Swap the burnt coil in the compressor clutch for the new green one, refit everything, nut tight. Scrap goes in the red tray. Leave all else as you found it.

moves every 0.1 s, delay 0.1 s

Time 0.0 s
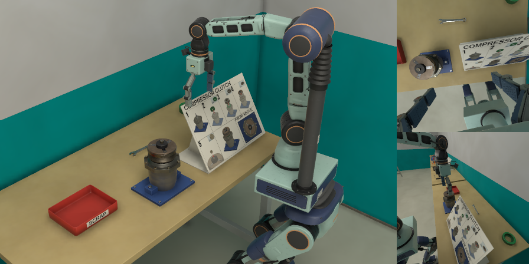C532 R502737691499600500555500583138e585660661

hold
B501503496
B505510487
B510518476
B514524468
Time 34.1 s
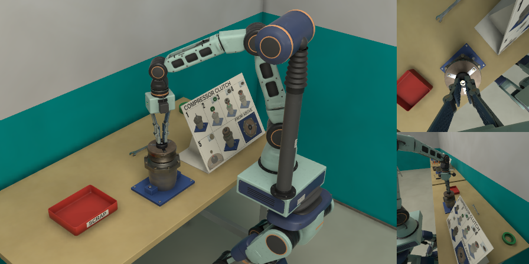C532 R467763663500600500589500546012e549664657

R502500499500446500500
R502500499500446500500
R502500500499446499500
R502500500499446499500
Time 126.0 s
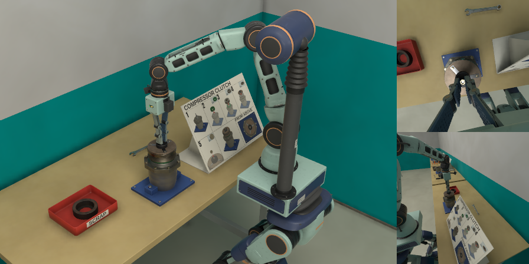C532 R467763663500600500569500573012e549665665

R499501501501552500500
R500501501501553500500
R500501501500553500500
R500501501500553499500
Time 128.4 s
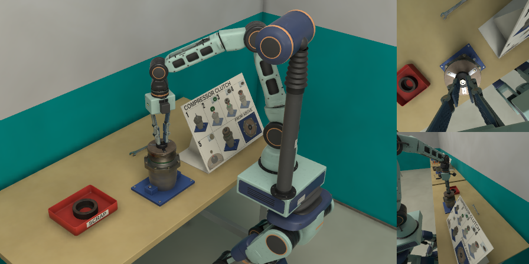C532 R467763663500600500584500554020e550665664

R500500499499447500500
R500500500500447500500
R499500500500447500500
R500500500500447500500
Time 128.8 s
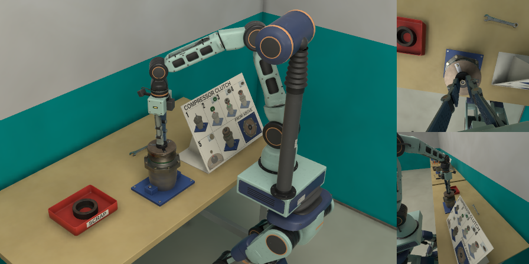C532 R467763663500600500520500598020e549665667

R500500500500447501500
R500500500499447500500
R500500500499446500500
R500500500500447500500
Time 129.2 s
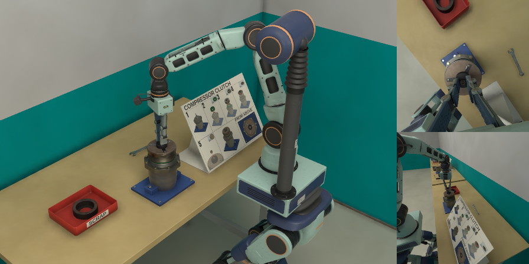C532 R467763663500600500443500582020e549666669

R501500500500447501500
R500500500500447500500
R500500501500447500500e499504514
R500500500499447500500
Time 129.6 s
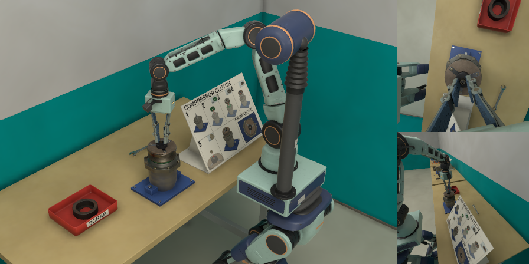C532 R467763663500600500401500516020e549667673

R500500500499447500500
R500500500500447501500
R500500500500447501500
R500500500499447500500
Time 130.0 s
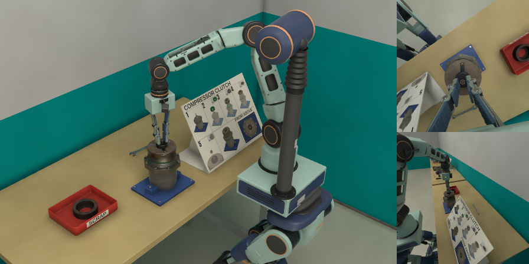C532 R467763663500600500420500440020e549668679

R500500500499451500500
R500500500500470500500
R501500499500489500500
hold
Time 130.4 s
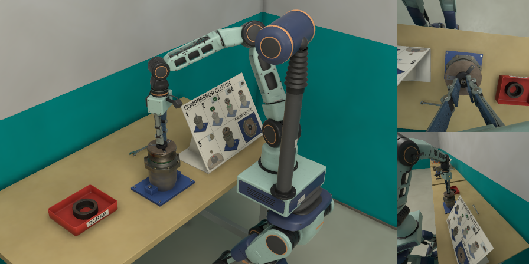C532 R467763663500600500466500406020e548671686

R500500500500501500480
hold
hold
hold
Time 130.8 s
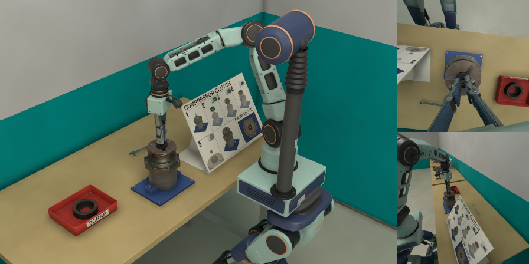C532 R467763663500600500466500406013e548671686

R500500500500503500500
R500500500500522500500
R500500500500542500500
R500500500501551500500
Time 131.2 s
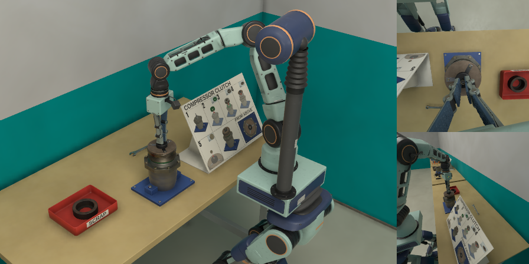C532 R467763663500600500445500416012e549670684

R500500500501552499500
R500500500501552499500
R500500501501552499500
R500500501501552500500
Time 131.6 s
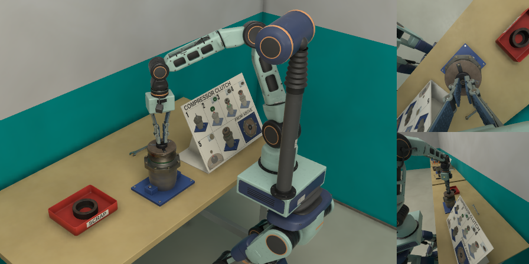C532 R467763663500600500402500481012e549668676

R500501501500552500500
R500501501500552500500
R500501501501552499500
R500501501501552499500
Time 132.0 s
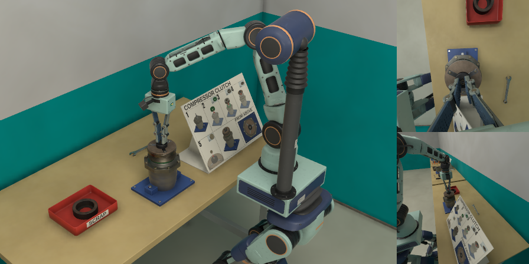C532 R467763663499600499417500556012e550666671

R500501501501552499500e499499496
R500501501500552499500
R500501501500552500500
R500501500501553500500
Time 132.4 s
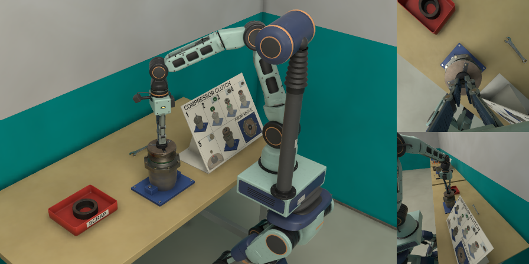C532 R467763663500600500482500598012e549666668

R500501500501553499500
R500501501500552499500
R500501501500552500500
R500501500501553500500
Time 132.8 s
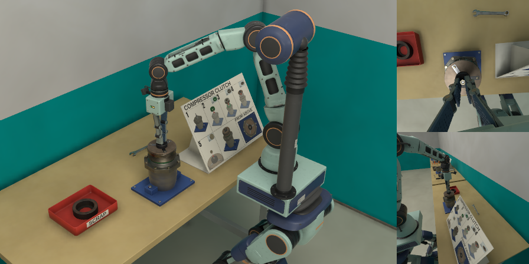C532 R467763663500600500558500582012e549665665

R500501500501553500500
R500501500500552500500
R500501500500552500500
R500501500500552499500
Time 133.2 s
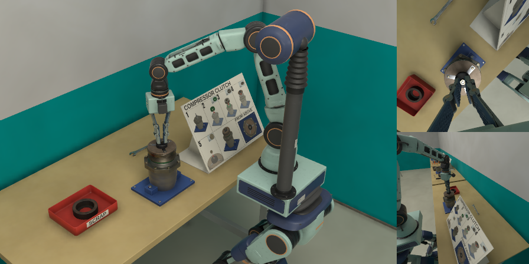C532 R467763663499600500599501515012e549665663

R500501500500550499500
R500501500501539499500
R500501500501526500500
R500501500500518500500
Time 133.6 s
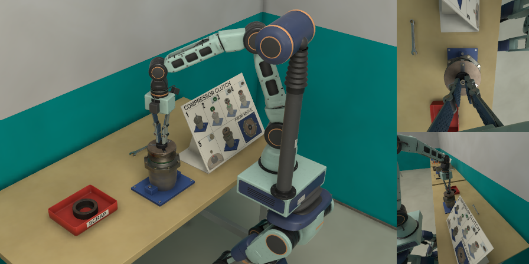C532 R467763663500600500588500452012e549665661

R500501500500516500500
R500501500500514500500
R500501500500513500500
R500501500500512500500
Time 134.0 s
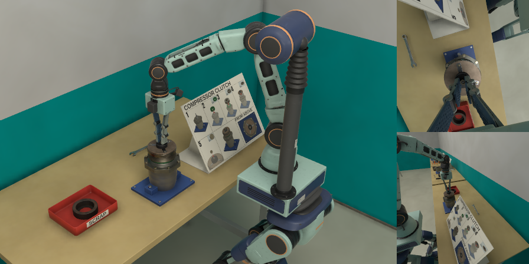C532 R467763663500600500574500433012e549665660

R500501500500511500500
R500501500500507500500
hold
hold
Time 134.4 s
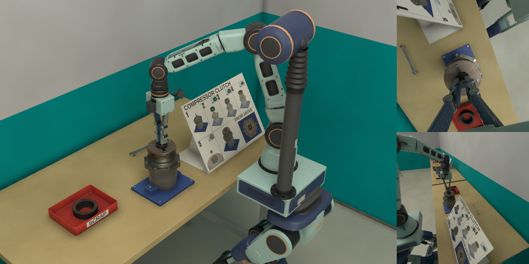C532 R467763663500600500564500423012e549664660

R500501500500499500510
R500501500500499500508
hold
hold
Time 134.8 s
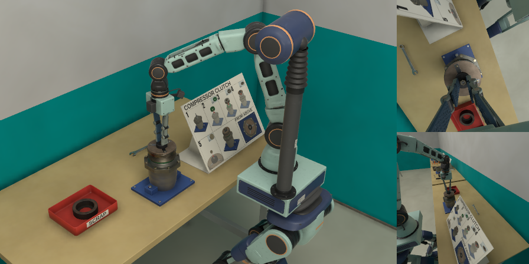C532 R467764663500600500565500424021e549665660

hold
R499499500
R499499500500497500500
R500500500500479500500
R500500500500459500500
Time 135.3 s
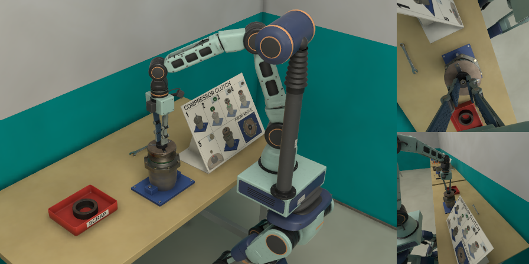C532 R467763663500600500569500428021e549665660

R500500500500449500500
R500500501500448500500e501501508
R500500500499448500500
R500500500499448500500
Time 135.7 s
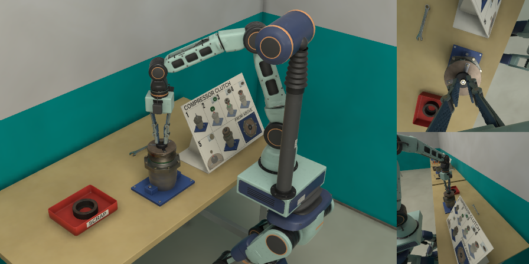C532 R467763663500600500600500494020e549665662

R500500500500448501500
R500500500500449501500
R500500500499449500500
R500500500499448500500
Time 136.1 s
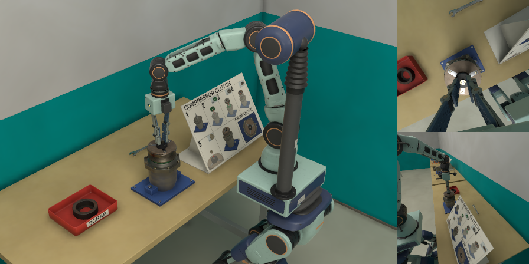C532 R467763663499600500575500567021e550665664

R500500500500448500500
R500500500500448500500
R500500500500448500500
R500500500500448500500
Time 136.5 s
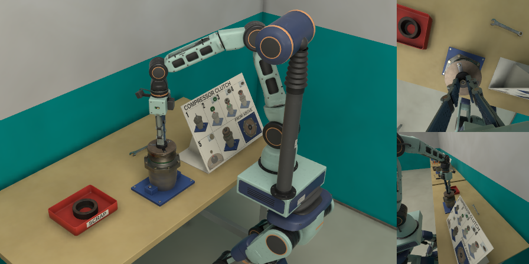C532 R467763663500600500505500600021e549665666

R500500500500449500500
R500500500499452500500
R500500500499471500500
R500500500500490501500
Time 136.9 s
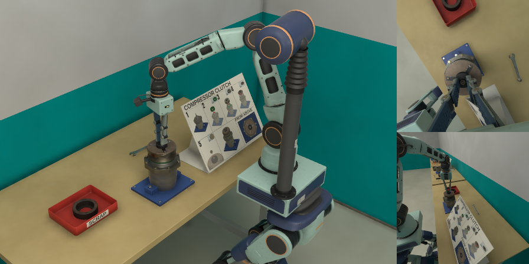C532 R467763663500600500438500578020e549666669

hold
R501500500500500500480
hold
hold
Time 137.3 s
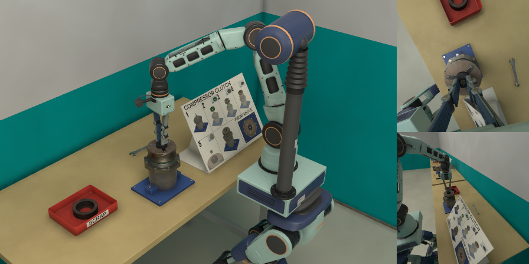C532 R467763663500600500435500576016e550666669

hold
hold
hold
R499500500500506500500
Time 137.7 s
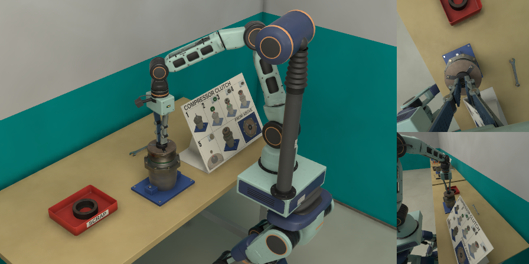C532 R467763663500600500435500576012e550666669

R499500500500512500500
R499500500500516500500
R499500500500518500500
R499500500500519500500
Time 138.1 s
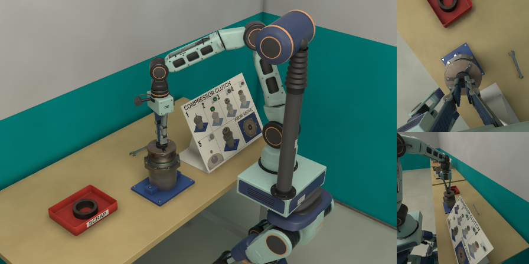C532 R467763663500600500450500587012e550666669

R499500500500519500500
R499500500500514500500
R499500500500509500500
R499500500500507500500
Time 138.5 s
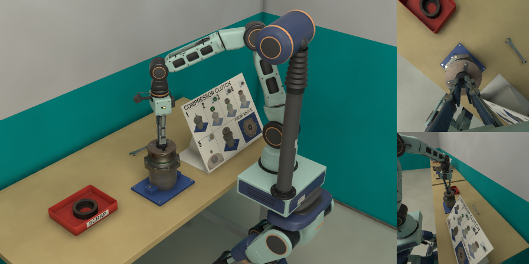C532 R467763663500600500472500596012e550665668

R499500500500507500500
R499500500500507500500
R499500500500507500500
R499500500500512500500
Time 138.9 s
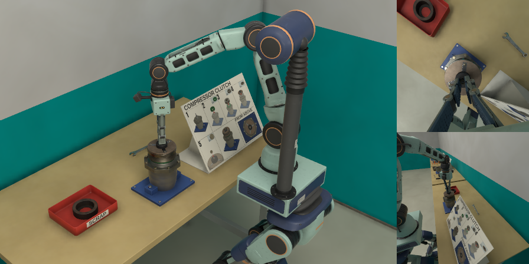C532 R467763663500600500483500598012e550665667

R499500500500517500500
R499500500500519500500
R499500500500519500500
R499500500501519500500
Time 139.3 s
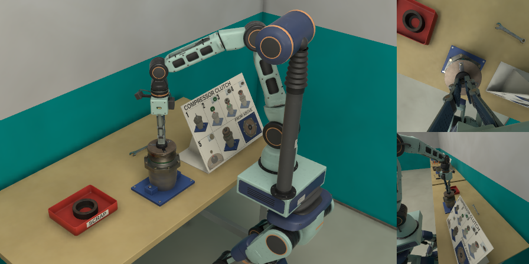C532 R467763663500600500507500600012e549665666

R499500500501520500500
R499500501500520500500
R499500501500519500500
R499500501500519500500
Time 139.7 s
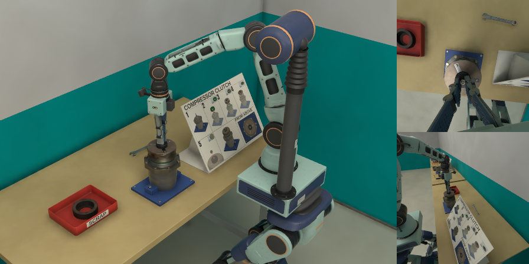C532 R467763663500600500536500593012e549665665

R499500501500520500500
R500500501500520500500
R500500501500519500500
R500500501501520500500
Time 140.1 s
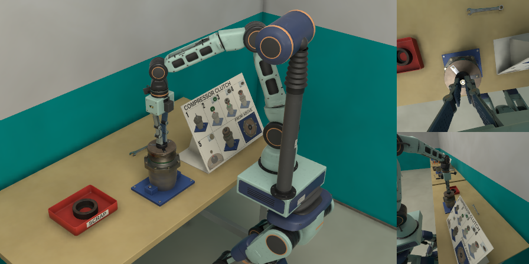C532 R467763663500600500562500579012e549665664

R500500501501520500500
R500500501500520500500
R500500500500497500500
hold
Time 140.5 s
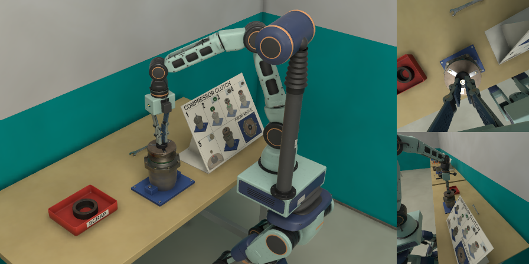C532 R467763663500600500580500561012e549665664

hold
hold
hold
R500500500500499500513
hold
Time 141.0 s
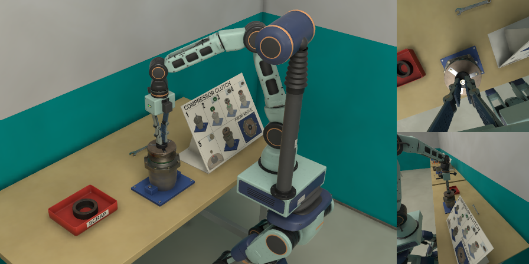C532 R467763663500600500573500568012e549665664

hold
hold
R500498500
R500490501500502500500
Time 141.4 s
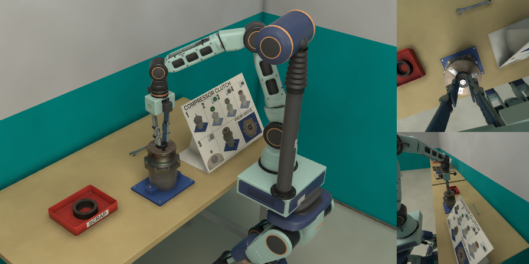C532 R467763663500600500573500568026e549665664

R499481505500504500511
R495480521500510500500
R490484538500517500500
R488492548500521500500
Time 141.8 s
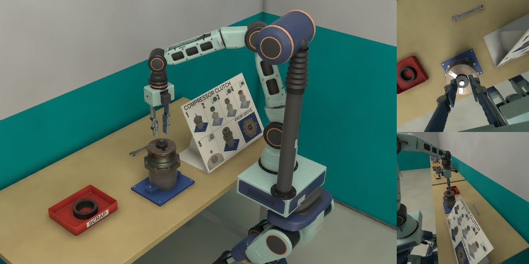C532 R465756669499600500580500560036e551665664

R487498551500522499500
R487501551500521499500
R487502551501521500500
R488504551501521500500
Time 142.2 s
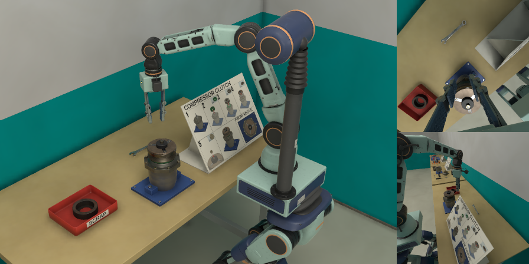C532 R460755691501600499595500531037e544668671

R487508551501521501500
R487514550501521501500
R489518548501521500500
R489524544501521500500
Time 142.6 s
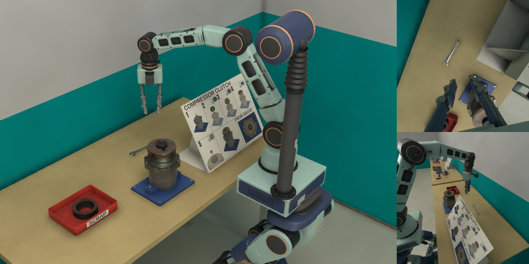C532 R454759713500600500600500498037e535675680

R489530540501521501500
R491537535501521501500
R493543531501522500500
R494547523501522500500
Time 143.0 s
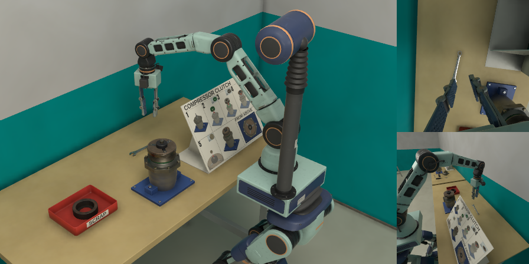C532 R450773731501600499594499466037e526685689

R495549517501521501500e487520513
R497548511501520501500
R499546506501519501500
R499537502501514500500
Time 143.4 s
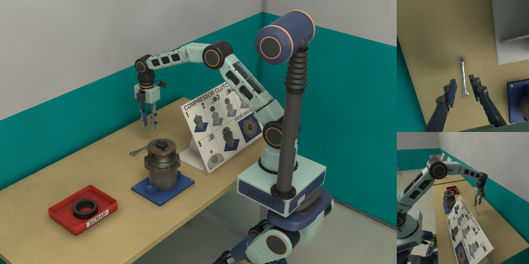C532 R449794738500600499579499438037e519695695

R500524500501509500500
R500511500
R500503500500501501500
hold
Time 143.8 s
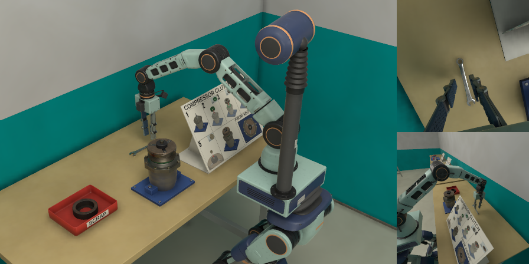C532 R448804738500600500571500429037e516699695

hold
R502508500500500500492
R504516500
R503520500
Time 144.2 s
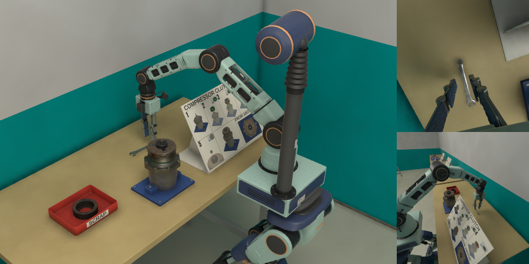C532 R449806738500600500571500429033e516699696

R501519500
R500517500
R500513499
R500506500
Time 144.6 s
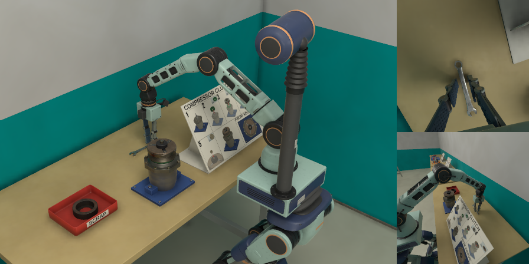C532 R449814738500600500571500429029e514702697

hold
hold
R500500500500500500472
hold
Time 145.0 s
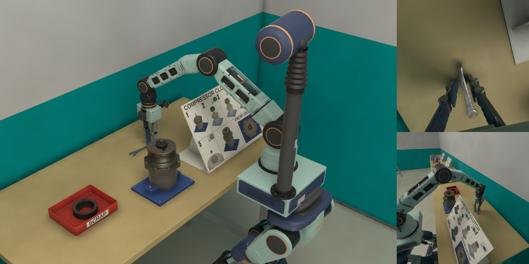C532 R449815738500600500571500429028e514703697

hold
hold
hold
hold
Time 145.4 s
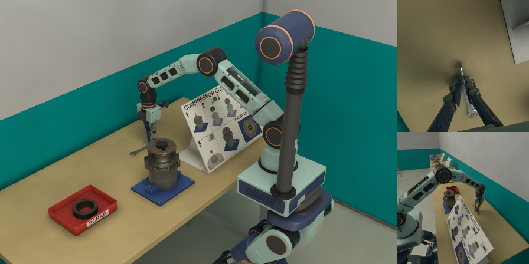C532 R449815738500600500571500429012e514703697

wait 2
R500489500
R500476500500498500500
R500464500500488500500
R500458500500477500500
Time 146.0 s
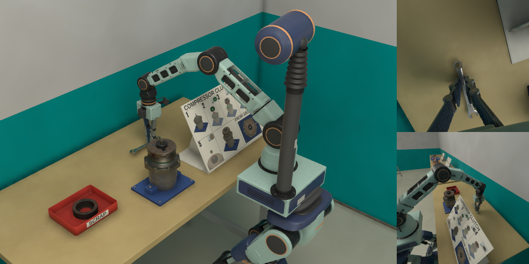C532 R449810738500600500571500430012e515700696

R499454499500470500500
R498454498500466500500
R498455498499465499500
R498455497499465499500
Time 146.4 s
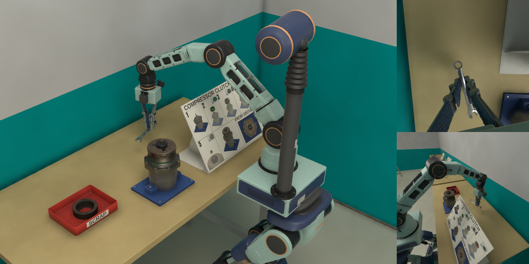C532 R449790737500600501594501466012e521693695

R497455495499464500500e510492502
R497456493499464500500e508494502
R495456490499465500500e505495499
R492458486500465500500e501497496
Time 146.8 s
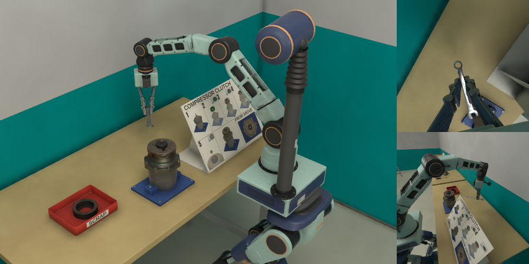C532 R448771735500600500598500520012e525689695

R490462480500465500500
R487467474500465500500
R484479467500465500500
R484490462499465499500
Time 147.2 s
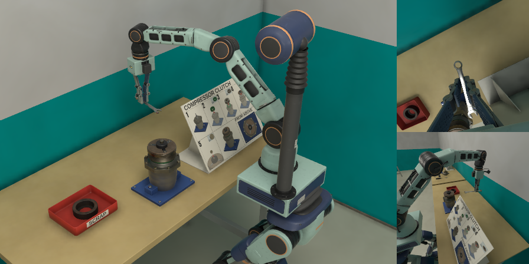C532 R444754727500600501574500567012e525688692

R490497457499465499500
R498499455499464500500
R506499455499465501500
R511499457499465501500
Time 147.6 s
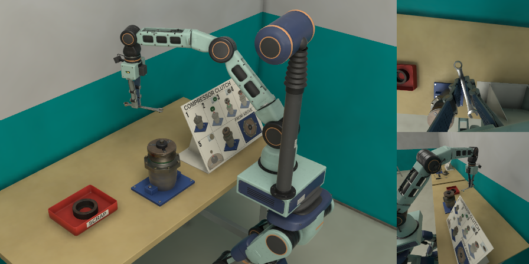C532 R440751709500600500529499596012e524685687

R516499458499465500500
R519499458499465499500
R521500459499465499500
R522500460499465500500
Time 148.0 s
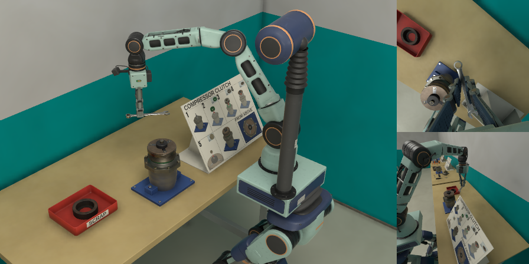C532 R446751690500600500476499597012e533677682

R523499461499465500500e521487492
R524498461499465499500
R525499463499465499500
R526499462500465500500
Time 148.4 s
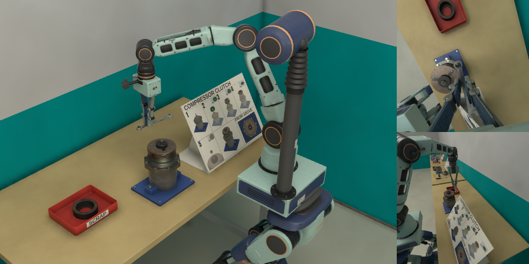C532 R456751672500600500430500571012e543670677

R527499463500465500500
R527499463499465499500
R526499464499465499500
R527499463499464500500
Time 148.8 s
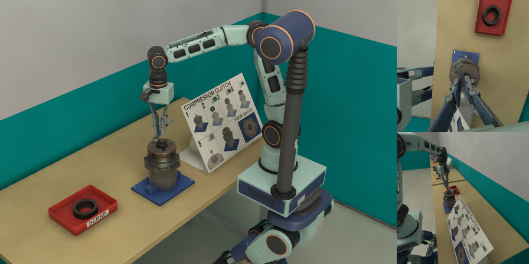C532 R467751656500600500403499525012e552665670

R527501463500465500500
R525503466500467500500
R518507474499474499500
R511510485499483499500
